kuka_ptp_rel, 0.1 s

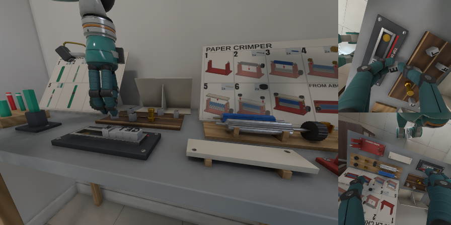R joints 7 138 68 108 -36 102 154, 321 -187 1124, 0 0 -100, 0 100 0, 126, tips 0 -75 146, 12 74 147, -12 74 147. L joints 121 59 -80 111 100 -86 -100, 470 96 867, 0 0 -100, 100 5 0, 10, tips 0 15 145, 12 -8 145, -12 -18 147. Torso joints 356. Base. Camera 184 -12 926, 96 -12 -26, -13 -99 0

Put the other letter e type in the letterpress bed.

R: PTP_REL {A1 0.23, A2 0.09, A3 0.12, A4 -0.32, A5 0.11, A6 0.31, A7 0.01}
L: PTP_REL {A1 -0.17, A2 0.90, A3 0.85, A4 2.11, A5 0.14, A6 -0.90, A7 -8.69}
L: GRIP(0.4)
L: SET_index({index_x 0.0, index_y 1.2, index_z 0.0})
L: SET_middle({middle_x 0.0, middle_y 1.3, middle_z -0.6})
SET_torso({t1 -1.9})
